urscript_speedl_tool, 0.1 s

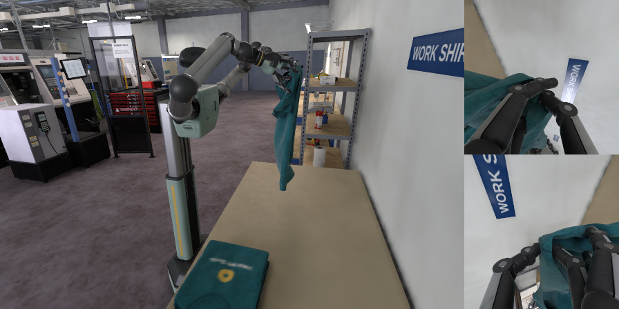R 263 67 1103, 92 39 5, -39 92 -2, 0, tips 0 -8 142, 23 78 145, 0 5 144, -23 78 145. L 373 70 1458, 73 39 -56, 32 -92 -23, 0, tips 0 -9 139, 23 15 139, 0 -19 153, -23 13 140. Base. Camera 822, -1 36 93, 100 3 0

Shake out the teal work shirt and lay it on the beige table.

speedl(in_tool([-0.002, 0.072, 0.042, -0.39, -0.02, -0.01]), a=5) # right
rq_move(255) # right
set_thumb([0.000, 0.000, 0.000]) # right
set_index([0.000, 0.000, 0.000]) # right
set_middle([0.000, 0.000, 0.000]) # right
set_ring([0.000, 0.000, 0.000]) # right
speedl(in_tool([0.007, -0.081, 0.049, 0.34, -0.01, 0.04]), a=5) # left
rq_move(255) # left
set_thumb([0.000, 0.000, 0.000]) # left
set_index([0.000, 0.000, 0.000]) # left
set_middle([0.000, 0.000, 0.000]) # left
set_ring([0.000, 0.000, 0.000]) # left
set_base([0.008, 0.000, 0.00])
